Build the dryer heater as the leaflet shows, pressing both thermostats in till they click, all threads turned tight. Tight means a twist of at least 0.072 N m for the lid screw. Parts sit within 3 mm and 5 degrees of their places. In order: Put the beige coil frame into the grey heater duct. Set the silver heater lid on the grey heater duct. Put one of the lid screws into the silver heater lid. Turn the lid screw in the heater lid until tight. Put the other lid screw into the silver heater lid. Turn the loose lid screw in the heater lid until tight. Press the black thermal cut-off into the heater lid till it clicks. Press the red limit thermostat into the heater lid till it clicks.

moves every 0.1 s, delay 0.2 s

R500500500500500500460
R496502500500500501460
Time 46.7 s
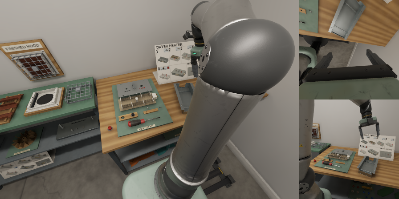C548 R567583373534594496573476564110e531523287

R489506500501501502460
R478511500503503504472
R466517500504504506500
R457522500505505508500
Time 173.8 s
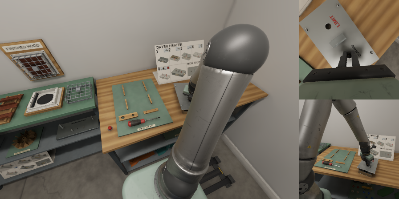C548 R569647381516594531588500453014e539528303

hold
hold
hold
hold
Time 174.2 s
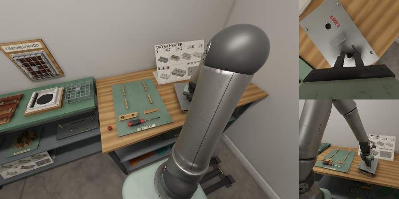C548 R569647381516594531588500453030e539528302

hold
R500496499
R498492497
R493487494500499500500
R486483491500497500508
R475482485500493500500
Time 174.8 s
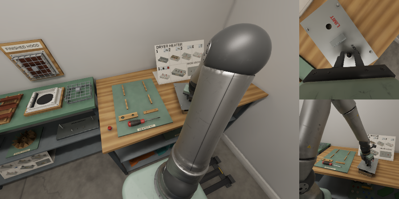C548 R569645380516594531588500453030e538527301

R463483482500490500500
R454488479500488500500
R448492478500487500500
R446495478500486500500
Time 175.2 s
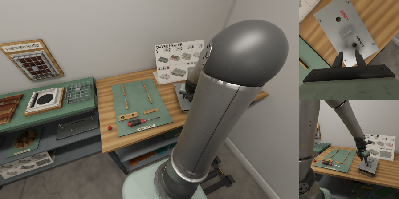C548 R555637373513594533593500464038e531522286

R445497478499486500500
R445499478499486500500
R446500479500486501500
R445500479500485501500
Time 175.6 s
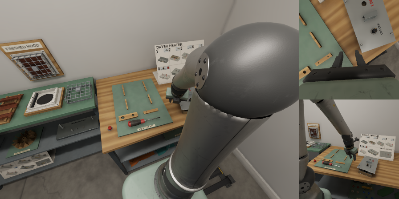C548 R535635365507594534598499482038e526521276

R443501479500485500500
R442502478500485500500
R442503478500485501500
R444504479500486501500
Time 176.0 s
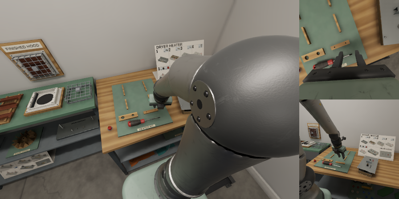C548 R507635354499594535600499507038e522521266

R444504480500486501500
R444505480500486501500
R443506480500485501500
R442507481500485500500
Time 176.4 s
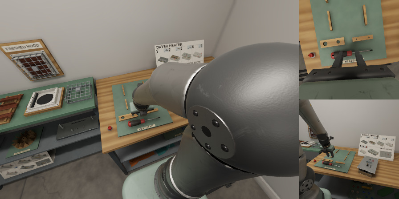C548 R486636346492593535597499525038e521521266

R442509481500485500500
R446511483500486501500
R451513485499488501500
R462515490499491501500e487508540
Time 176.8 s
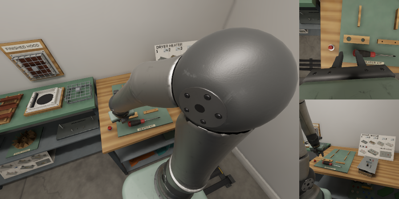C548 R458640336484593532587499549038e517522280

R474514496500494501500
R487510499
R495506500500498500500
R499503501
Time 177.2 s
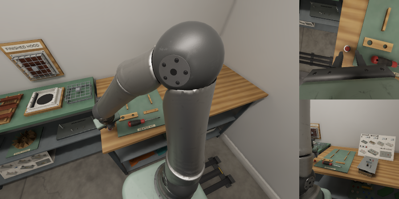C548 R444645333479593529581500558038e513524291

hold
hold
hold
hold
